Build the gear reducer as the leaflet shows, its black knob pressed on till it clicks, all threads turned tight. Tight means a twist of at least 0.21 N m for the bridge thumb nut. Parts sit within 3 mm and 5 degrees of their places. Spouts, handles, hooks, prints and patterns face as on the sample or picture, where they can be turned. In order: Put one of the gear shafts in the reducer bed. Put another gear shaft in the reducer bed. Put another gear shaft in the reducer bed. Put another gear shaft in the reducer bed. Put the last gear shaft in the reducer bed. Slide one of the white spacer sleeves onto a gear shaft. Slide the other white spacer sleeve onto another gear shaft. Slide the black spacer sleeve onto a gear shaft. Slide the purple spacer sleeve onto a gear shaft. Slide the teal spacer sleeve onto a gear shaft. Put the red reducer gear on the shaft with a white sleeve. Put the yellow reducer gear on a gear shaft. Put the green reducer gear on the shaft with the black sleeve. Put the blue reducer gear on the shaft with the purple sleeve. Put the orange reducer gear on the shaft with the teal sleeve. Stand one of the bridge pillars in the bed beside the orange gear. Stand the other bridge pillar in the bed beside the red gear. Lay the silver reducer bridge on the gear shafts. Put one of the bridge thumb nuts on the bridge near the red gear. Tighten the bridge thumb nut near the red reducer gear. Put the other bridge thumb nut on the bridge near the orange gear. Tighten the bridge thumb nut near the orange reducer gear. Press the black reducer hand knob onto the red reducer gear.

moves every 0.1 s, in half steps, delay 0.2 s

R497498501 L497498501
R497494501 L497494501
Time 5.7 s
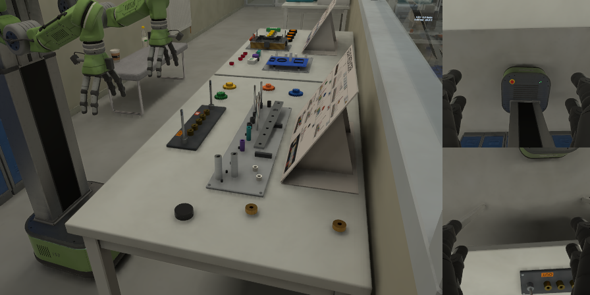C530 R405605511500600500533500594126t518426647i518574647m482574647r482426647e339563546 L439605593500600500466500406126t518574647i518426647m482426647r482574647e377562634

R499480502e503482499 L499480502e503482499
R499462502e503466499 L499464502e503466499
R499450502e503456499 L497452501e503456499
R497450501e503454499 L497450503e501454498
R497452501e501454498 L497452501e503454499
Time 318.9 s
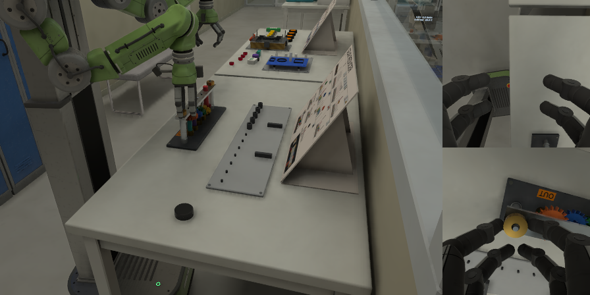C530 R469610500500600500502500600026t519478647i518521647m482508647r482491647e401568473 L481596646500600500595500469059t518538638i518463638m482462638r482538638e434551588

Rt500541474i500448461m500453454r500548454
R499498497500504500500t500543470i500445453m500451447r500549447
R499498497500512500500m500451448r500549448
R497498497500524500500m500451449
R498498495500532500500
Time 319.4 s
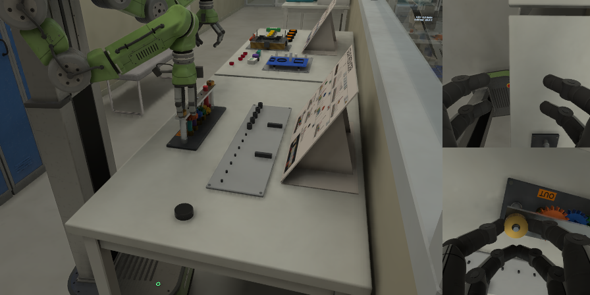C530 R470610500500600500505500600020t519483645i518518645m482504644r482495645e400569473 L481597646500600500595500469059t518538638i518463638m482462638r482538638e434551588

R498498495502538501500
R498496495500540500500
R498496495500536500500
R497498497500528500500
R499498497500520500500
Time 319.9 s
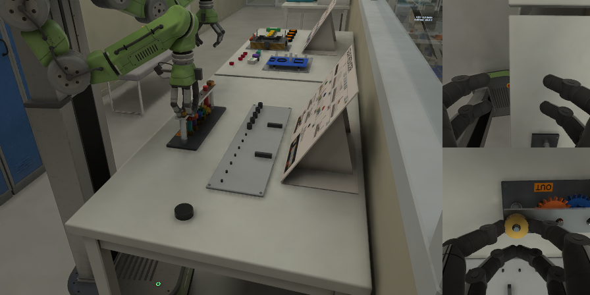C530 R469610498500600500535500594019t518483645i518518645m482504644r482495645e400570473 L481596646500600500595500469059t518538638i518463638m482462638r482538638e434551588

R498496499
hold
Re496492500
hold
hold
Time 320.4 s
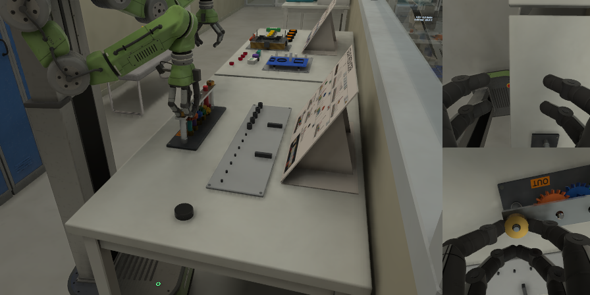C530 R469610498500600500544500590019t517483645i518518645m482504644r482495645e400570473 L481596646500600500595500469059t518538638i518463638m482462638r482538638e434551588

hold
R498498499500510500500
R498498499500516500500
R497496497500518500500
R497498497500518500500
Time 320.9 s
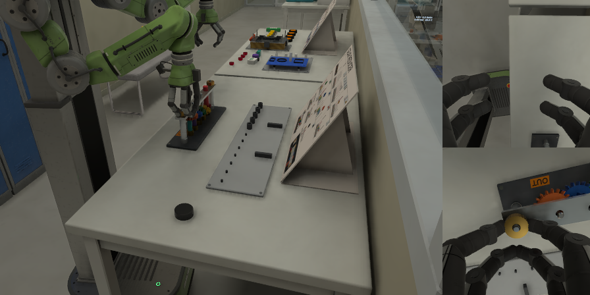C530 R469610498500600500547500588019t517483645i518518645m482504644r482495645e400570473 L481596646500600500595500469059t518538638i518463638m482462638r482538638e434551588

R498498499500514500500t502541472i499445452
hold
hold
R498498499502510501500
R496498498500518500500
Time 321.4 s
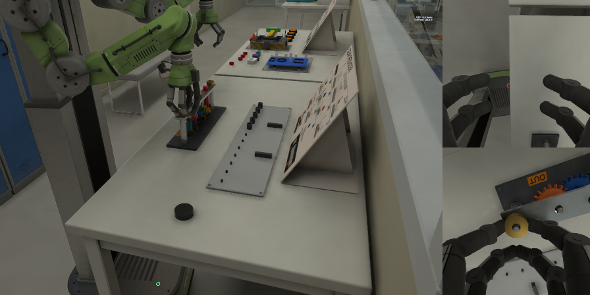C530 R469610497500600500555500583019t518483645i518518645m482504644r482495645e399570473 L481596646500600500595500469059t518538638i518463638m482462638r482538638e434551588

R496496498500522500500i499445453
R496498498500520500500
R498498499500514500500i499445453
Ri499445453
Ri499445453
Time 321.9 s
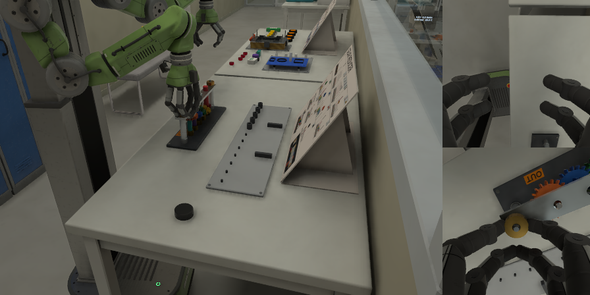C530 R468610497500600500566500575020t518483645i518518645m482504644r482495645e399571473 L481596646500600500595500469059t518538638i518463638m482462638r482538638e434551588

Ri499445453
Rt501533481i499453468m500458465r500542465
R498498499500500500500t500512495i499481493m500483491r500517491
R499498502500496500500t500499500i500500501m500500501r500500501
R500498500500496500500i500501500m500501500r500499500
R498498499500498500500t501499499i500502499m500501499r500499499
Rt500499500i500502500m500501499r500499499
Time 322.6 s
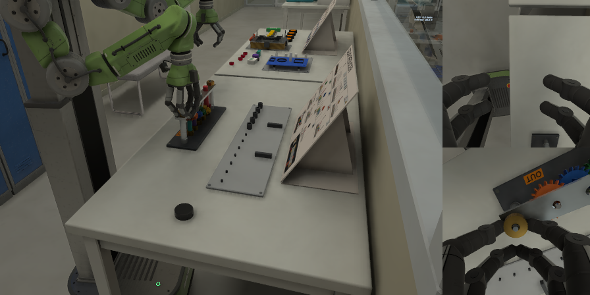C530 R469610497501600500564500577023t517480646i518519646m482506646r482493646e399571473 L481596646500600500595500469059t518538638i518463638m482462638r482538638e434551588

R498500499t500496500i500505500m500506500r500494500
Rt500494501m500513501r500488501
Rm500514501r500487501
Rt501499500i500500501m500511501r500490500
R500494496500498500500t501502500i500498500r500494500
R505490494500494500500t501504500
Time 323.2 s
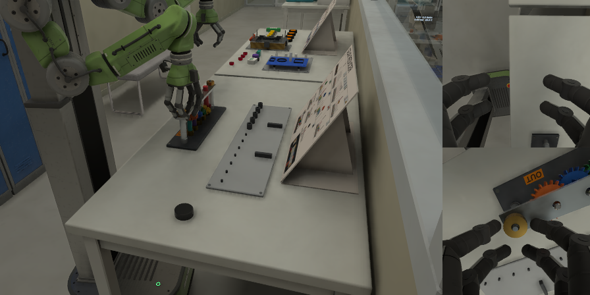C530 R469610497501600500563500577035t518474646i518525646m482517646r482483646e399571473 L481597646500600500595500469059t518538638i518463638m482462638r482538638e434551588

R517492486502484501500
R531498475500472500500t500501500i500499500
R538504469500466500500
R538506469500466500500t500497500i500503500m500504500r500496500
R537508473500470500500t500494500i500506500m500507500r500494500
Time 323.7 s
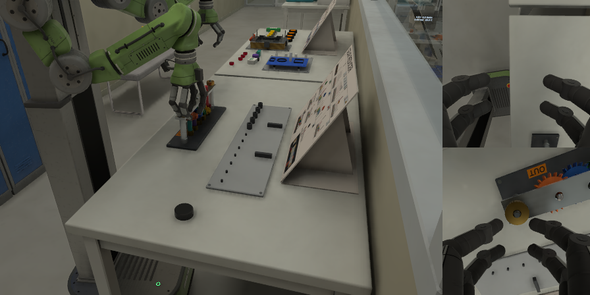C530 R474609493500600500550500586030t519477646i518523646m482522646r482477646e403569475 L481596646500600500595500469059t518538638i518463638m482462638r482538638e434551588

R534508474498472499500
R542510466499464497500
R553514456501452498500
R564518448500442500500
R564520441498438499500
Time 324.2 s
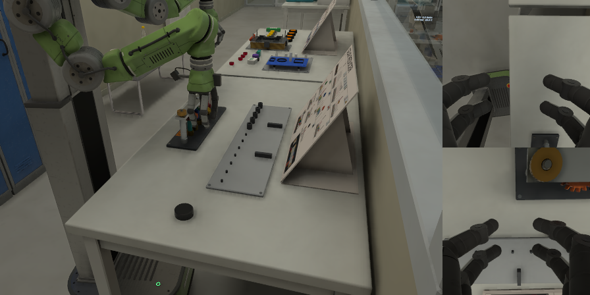C530 R484611486500600500524500597041t519471646i518528646m482529646r482472646e410569477 L481597646500600500595500469059t518538638i518463638m482462638r482538638e434551588

R546520433499434497500
R523518427499434497500
R495514421499434497500
R471514414499434497500
R457514412498434499500
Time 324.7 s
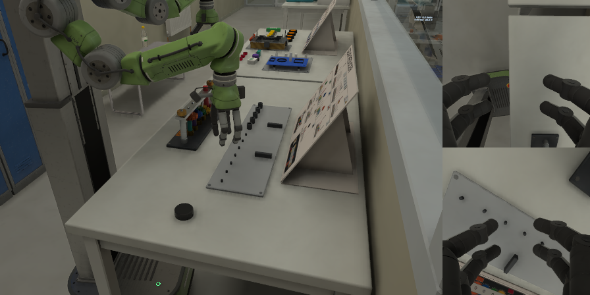C530 R498617469499600500466499594042t519471646i518529646m482529646r482471646e422568476 L481597646500600500595500469059t518538638i518463638m482462638r482538638e434551588

R455514411498434499500
R456514414498434499500
R457514416498438499500
R459512426497444501500
R466510436497450501500
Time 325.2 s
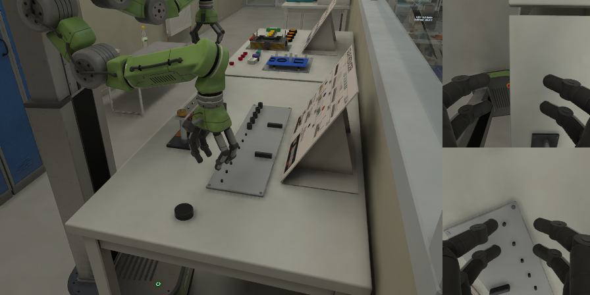C530 R487621443501600501414500551042t519471646i518529646m482529646r482471646e416566474 L481596646500600500595500469059t518538638i518463638m482462638r482538638e434551588

R470508446497460501500
R474506455500468500500
R478506461500472500500
R480506462498472499500
R476510456498466499500
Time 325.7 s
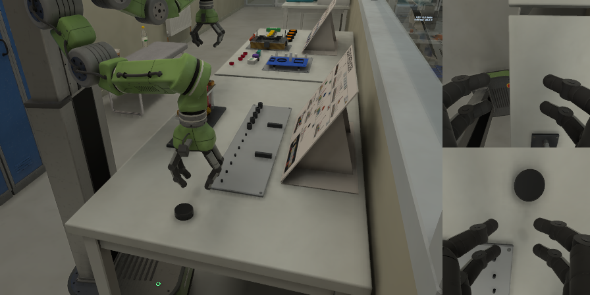C530 R479624428500600501401500513042t519471646i518529646m482529646r482471646e417565472 L481596646500600500595500469059t518538638i518463638m482462638r482538638e434551588

R474514451497462501500
R479514460499472502500
R485512475500482500500
R492510488
R497508497
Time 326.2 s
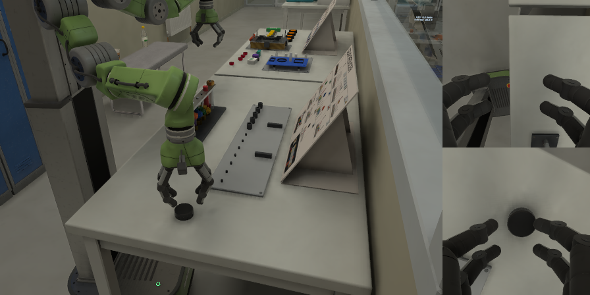C530 R473627417500600501401500485042t519471646i518529646m482529646r482471646e418565470 L481596646500600500595500469059t518538638i518463638m482462638r482538638e434551588

hold
hold
hold
hold
R496508500500498500500
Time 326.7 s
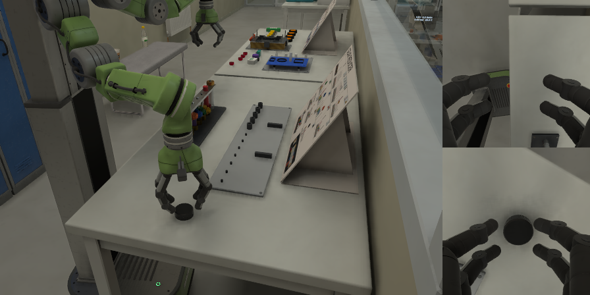C530 R473629416500600500402500483042t519471646i518529646m482529646r482471646e418565470 L481596646500600500595500469059t518538638i518463638m482462638r482538638e434551588

R493516501
R493520501
R496520500t500502500i500498500m500498500r500502500
R497516501t500508500i500492500m500492500r500508500
R498512499t500511500i500488500m500488500r500511500
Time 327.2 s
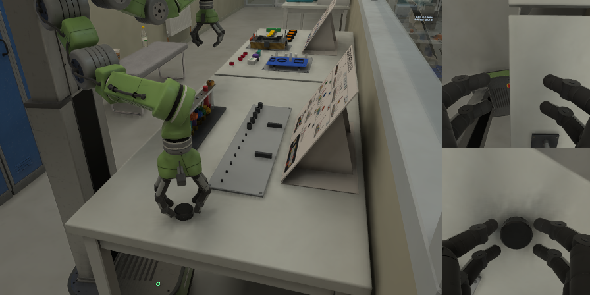C530 R472633416500600500402500482041t519471646i518529646m482529646r482472646e418566470 L481596646500600500595500469059t518538638i518463638m482462638r482538638e434551588

Rt500511500i500488500m500488500r500511500e497488501
R498502499t500501500i500498500m500498500r500502500
Rt500506497i500490496m500490496r500510496
Rt500512494i500481491m500481491r500519491
Rt500516493i500477490m500477490r500523490
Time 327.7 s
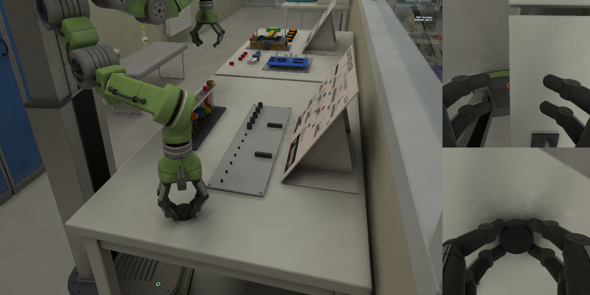C530 R472634416500600500402500482026t519479647i518521647m482522647r482479647e418566470 L481596646500600500595500469059t518538638i518463638m482462638r482538638e434551588

hold
Ri500479491
Rt499513495
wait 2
R499490502
R503480508
R511472525
